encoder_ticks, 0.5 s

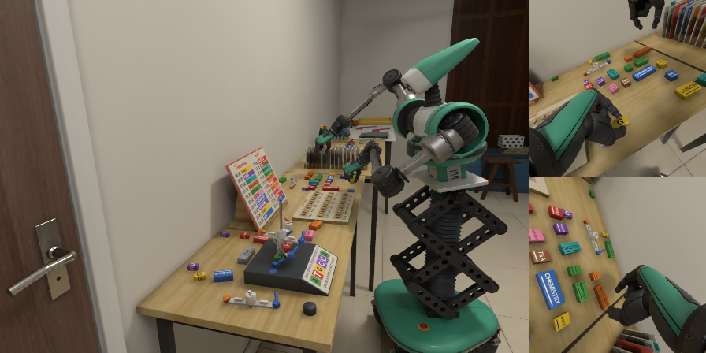R joints 7 131 -31 115 -91 9 -171, 463 -492 136, 11 -32 -94, 95 30 1, 16, tips 15 25 124, 16 69 125, 6 43 74, -10 40 66, -21 39 59. L joints 60 3 -84 108 21 -76 83, 331 -237 51, -13 -34 -93, -93 38 -1, 5, tips 15 -33 124, 16 -61 125, 6 -44 71, -10 -40 63, -21 -39 56. Torso joints 212. Base. Camera 647 1451 519, 7 -97 -25, -100 -7 -4
2131,3541,1692,3356,1017,2146,101,16,15,25,124,16,69,125,6,43,74,-10,40,66,-21,39,59,2734,2081,1092,3272,2283,1186,2996,5,15,-33,124,16,-61,125,6,-44,71,-10,-40,63,-21,-39,56,212,0,0,2048

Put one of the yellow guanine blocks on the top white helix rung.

2131,3542,1692,3356,1019,2146,100,17,16,25,124,15,68,125,6,44,74,-10,40,65,-22,39,59,2743,2316,1198,3463,2333,1115,3031,0,16,-46,120,17,-50,122,6,-44,65,-9,-41,57,-21,-40,52,212,0,0,2048
